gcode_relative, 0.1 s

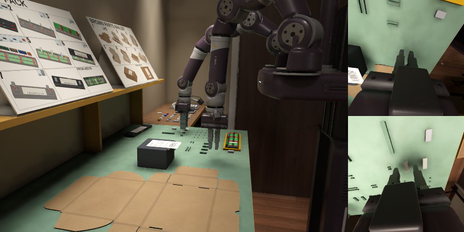R 490 -288 42, 1 0 -100, 0 -100 0, 39. L 305 53 57, 0 0 -100, -100 1 0, 13. Base. Camera 226 1053 384, 23 -95 -21, -97 -23 1

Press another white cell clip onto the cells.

T1 G91 G1 X-0.3 Y-0.3 Z-2.7
